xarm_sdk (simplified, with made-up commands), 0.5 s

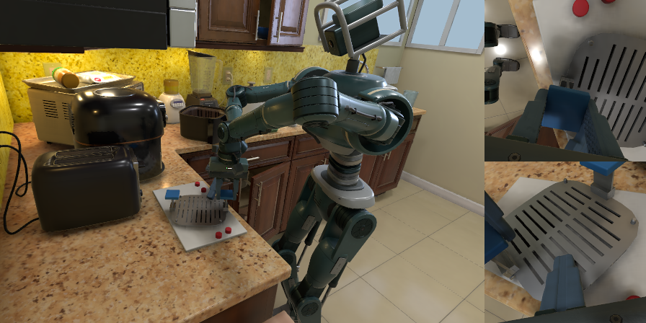R 475 62 35, 49 63 -61, 79 -62 0, 0. L 436 126 73, 1 0 -100, 99 -10 1, 39. Base. Camera 577 883 549, -21 -88 -42, -98 20 8
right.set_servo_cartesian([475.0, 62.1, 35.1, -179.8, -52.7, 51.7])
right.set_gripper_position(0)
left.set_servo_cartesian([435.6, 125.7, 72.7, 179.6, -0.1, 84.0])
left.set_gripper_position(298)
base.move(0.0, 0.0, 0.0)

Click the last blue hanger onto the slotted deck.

right.set_servo_cartesian([474.1, 60.8, 27.3, -179.5, -51.6, 51.3])
right.set_gripper_position(2)
left.set_servo_cartesian([434.4, 126.3, 62.4, 179.6, -0.1, 84.0])
left.set_gripper_position(225)
base.move(0.1, 0.0, 0.0)
